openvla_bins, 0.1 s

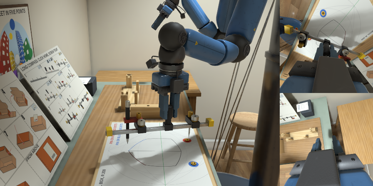R 79 -356 1531, -59 76 27, 3 -32 95, 40. L 84 59 837, -1 95 32, -91 12 -40, 23. Base. Camera 475, -1 -95 -32

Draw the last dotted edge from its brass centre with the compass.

128 128 128 128 128 128 108 125 129 116 129 151 136 0 128 128 128
